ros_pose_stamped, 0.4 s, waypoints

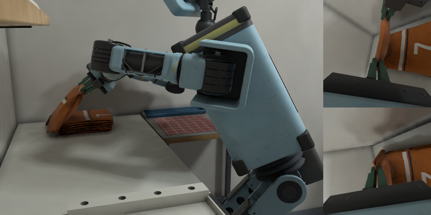R 711 -248 987, 77 23 -60, -53 -30 -79, 6. L 634 -115 989, 84 -11 -52, -53 -29 -80, 6. Base. Camera -13 1209 1251, 23 -95 -23, -97 -23 -1
right_pose: {position: {x: 0.7113, y: -0.2476, z: 0.9866}, orientation: {x: -0.752, y: 0.483, z: -0.292, w: 0.341}}
right_gripper: {position: 0.0060}
left_pose: {position: {x: 0.6338, y: -0.1153, z: 0.9888}, orientation: {x: -0.685, y: 0.541, z: -0.419, w: 0.249}}
left_gripper: {position: 0.0060}
base: {forward: 0.0000, left: 0.0000, turn_left: 0.000}

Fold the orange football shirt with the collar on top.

right_pose: {position: {x: 0.6887, y: -0.2597, z: 0.9667}, orientation: {x: -0.754, y: 0.482, z: -0.292, w: 0.338}}
right_gripper: {position: 0.0042}
left_pose: {position: {x: 0.6114, y: -0.1282, z: 0.9681}, orientation: {x: -0.686, y: 0.540, z: -0.420, w: 0.247}}
left_gripper: {position: 0.0033}
